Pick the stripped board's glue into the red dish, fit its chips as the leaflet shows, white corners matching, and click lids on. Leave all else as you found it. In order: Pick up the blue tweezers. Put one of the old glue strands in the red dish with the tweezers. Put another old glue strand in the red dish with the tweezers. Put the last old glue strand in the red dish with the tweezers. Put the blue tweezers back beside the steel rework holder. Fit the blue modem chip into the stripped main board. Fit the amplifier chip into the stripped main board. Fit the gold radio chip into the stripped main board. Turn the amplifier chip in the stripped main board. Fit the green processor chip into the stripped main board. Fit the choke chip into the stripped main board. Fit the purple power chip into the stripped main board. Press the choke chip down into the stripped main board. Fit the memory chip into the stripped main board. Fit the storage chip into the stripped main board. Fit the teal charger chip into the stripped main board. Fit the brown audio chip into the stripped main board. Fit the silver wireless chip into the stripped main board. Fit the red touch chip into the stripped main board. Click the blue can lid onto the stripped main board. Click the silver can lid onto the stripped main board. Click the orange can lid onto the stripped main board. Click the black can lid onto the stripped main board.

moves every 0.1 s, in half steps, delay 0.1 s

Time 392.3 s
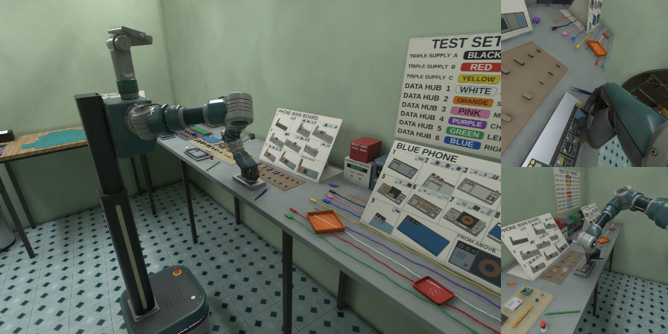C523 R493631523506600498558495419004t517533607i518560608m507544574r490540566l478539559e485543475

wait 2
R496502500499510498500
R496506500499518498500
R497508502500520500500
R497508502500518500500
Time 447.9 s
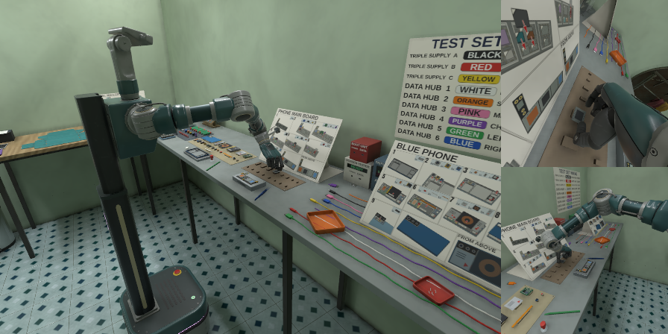C523 R523635556505600499552497414019t517523606i517570607m506543575r490540566l478539560e485547508

R501516502e502528499
R498512501e501522502
Re501514497
hold
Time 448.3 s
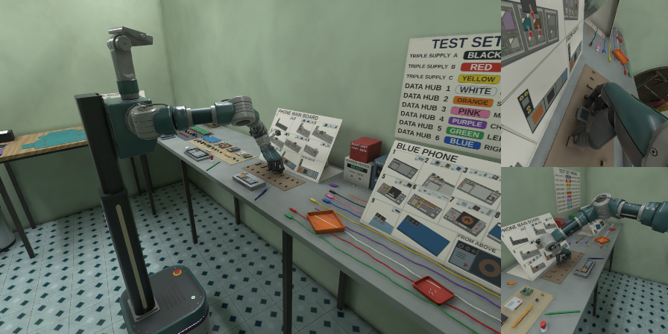C523 R523638556505600499552497414019t517523606i517570607m506543575r490540566l478539560e485551508

hold
hold
Rt500503500i500498500
Rt500505500i500496500
Ri500496500
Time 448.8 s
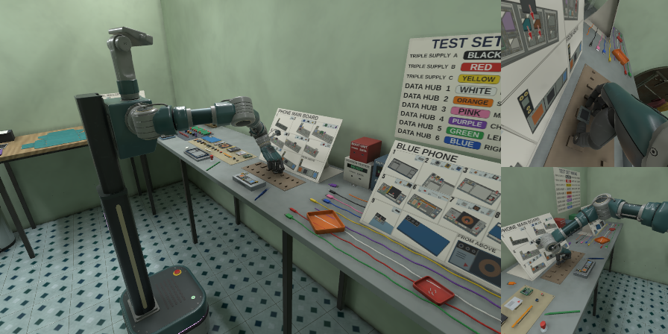C523 R523638556505600499552497414018t517524606i517569607m506543575r490540566l478539560e485551508

Rt500503500i500496500
Rt500499500i500500501
Rt500500499i501498499m500500498r500500498l501500499
Rm500500497r500500497l501500497
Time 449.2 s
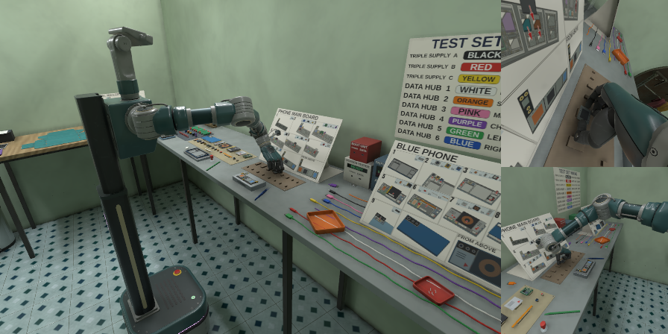C523 R523638556505600500552497414014t517526606i517567608m506543575r490540566l478539560e485551508

Rt500501500i500497499m500500497
Rt500502500m500500497r500500497l500500497
R497492499m500500497l500501498
R497484499r500501498
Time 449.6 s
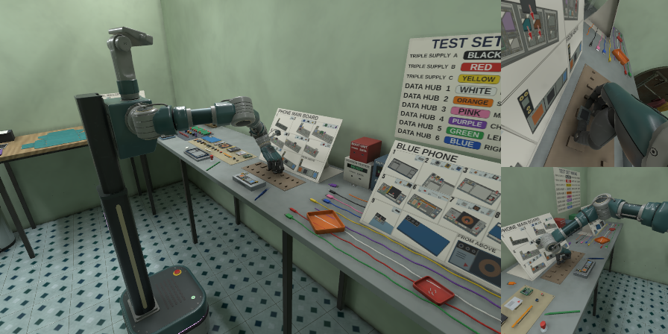C523 R523638556505600500552497414014t517526606i517567608m506543571r490540563l479539556e485551508

R497476499m500500498
R496474500
R497480502
hold
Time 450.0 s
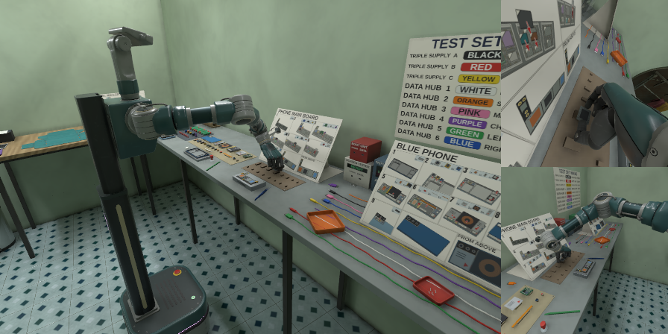C523 R523633556505600500552497414014t517526607i517567608m506543568r490541561l479540556e485549507

hold
hold
hold
R493490497r500500499
R486482492
